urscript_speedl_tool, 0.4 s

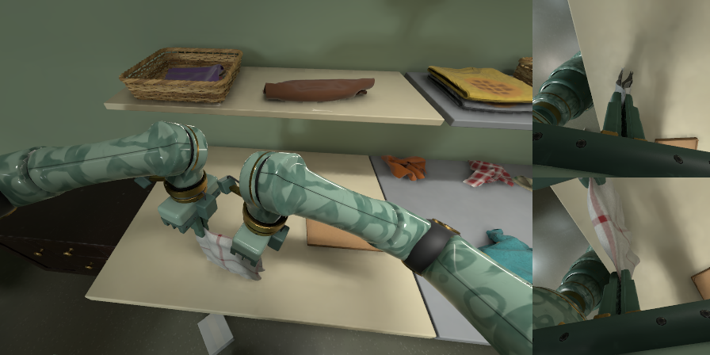R -28 403 185, -19 98 0, 43 8 90, 3. L -141 405 235, -3 100 -7, 43 7 90, 3. Base. Head 6 46. Camera 1406, 0 72 70, 100 0 0

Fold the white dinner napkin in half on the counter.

speedl(in_tool([-0.021, -0.014, 0.006, 0.15, -0.04, -0.43]), a=5) # right
rq_move(252) # right
speedl(in_tool([-0.022, -0.072, 0.015, 0.06, -0.05, -0.45]), a=5) # left
rq_move(248) # left
set_base([0.000, 0.000, 0.000])
set_head([0.00, 0.00])
